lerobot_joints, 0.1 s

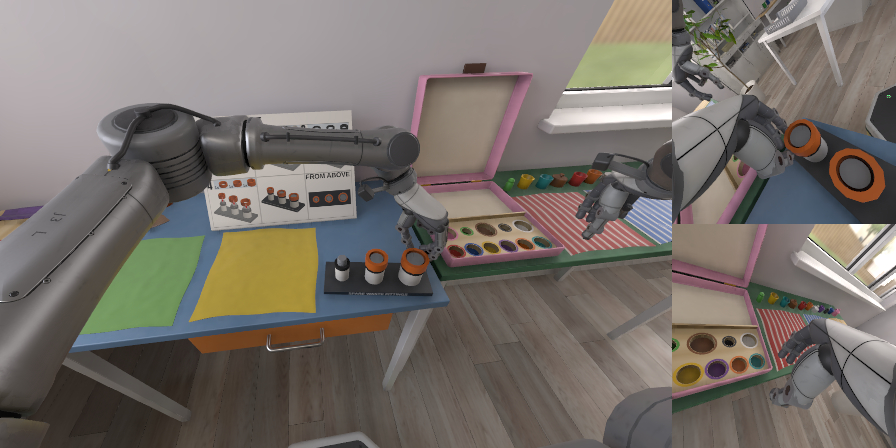R joints 115 122 -112 115 -110 72 -118, 442 -582 907, 0 0 -100, 71 -71 0, 50, tips 13 17 134, 25 84 135, 7 84 135, -11 44 71. L joints 98 15 -78 88 121 -54 -42, 480 -243 842, 0 -2 -100, 57 82 -1, 18, tips 17 -38 131, 26 -82 136, 7 -63 133, -11 -46 60. Torso joints 544. Base. Head -8 42. Camera 137 -17 1249, 73 -10 -67, -14 -99 0
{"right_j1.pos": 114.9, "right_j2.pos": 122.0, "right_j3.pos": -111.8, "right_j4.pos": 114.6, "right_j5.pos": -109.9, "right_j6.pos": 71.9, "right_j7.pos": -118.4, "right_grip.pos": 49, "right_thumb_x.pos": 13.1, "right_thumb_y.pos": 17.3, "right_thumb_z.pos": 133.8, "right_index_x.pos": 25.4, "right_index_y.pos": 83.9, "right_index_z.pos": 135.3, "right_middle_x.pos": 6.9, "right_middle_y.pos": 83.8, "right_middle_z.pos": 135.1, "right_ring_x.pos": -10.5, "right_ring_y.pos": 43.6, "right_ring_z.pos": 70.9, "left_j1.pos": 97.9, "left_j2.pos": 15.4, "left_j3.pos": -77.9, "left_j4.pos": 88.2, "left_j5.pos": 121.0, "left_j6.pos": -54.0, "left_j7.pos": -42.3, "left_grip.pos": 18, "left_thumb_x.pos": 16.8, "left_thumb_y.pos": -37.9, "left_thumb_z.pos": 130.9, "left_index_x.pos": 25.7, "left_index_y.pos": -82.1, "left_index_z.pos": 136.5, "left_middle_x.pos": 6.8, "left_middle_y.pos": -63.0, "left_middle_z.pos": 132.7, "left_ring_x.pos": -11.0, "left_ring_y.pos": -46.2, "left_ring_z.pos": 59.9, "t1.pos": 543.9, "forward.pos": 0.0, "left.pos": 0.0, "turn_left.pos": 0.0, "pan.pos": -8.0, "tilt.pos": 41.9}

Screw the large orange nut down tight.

{"right_j1.pos": 114.9, "right_j2.pos": 121.9, "right_j3.pos": -111.8, "right_j4.pos": 114.6, "right_j5.pos": -109.9, "right_j6.pos": 72.0, "right_j7.pos": -118.3, "right_grip.pos": 49, "right_thumb_x.pos": 13.3, "right_thumb_y.pos": 16.6, "right_thumb_z.pos": 133.8, "right_index_x.pos": 25.4, "right_index_y.pos": 83.8, "right_index_z.pos": 135.3, "right_middle_x.pos": 7.5, "right_middle_y.pos": 84.3, "right_middle_z.pos": 135.3, "right_ring_x.pos": -10.5, "right_ring_y.pos": 43.6, "right_ring_z.pos": 70.6, "left_j1.pos": 98.0, "left_j2.pos": 15.5, "left_j3.pos": -78.0, "left_j4.pos": 88.4, "left_j5.pos": 121.2, "left_j6.pos": -54.5, "left_j7.pos": -42.3, "left_grip.pos": 2, "left_thumb_x.pos": 8.7, "left_thumb_y.pos": -43.7, "left_thumb_z.pos": 129.0, "left_index_x.pos": 24.8, "left_index_y.pos": -62.4, "left_index_z.pos": 132.4, "left_middle_x.pos": 6.2, "left_middle_y.pos": -60.5, "left_middle_z.pos": 131.4, "left_ring_x.pos": -11.0, "left_ring_y.pos": -46.1, "left_ring_z.pos": 60.2, "t1.pos": 543.9, "forward.pos": 0.0, "left.pos": 0.0, "turn_left.pos": 0.0, "pan.pos": -7.8, "tilt.pos": 41.8}
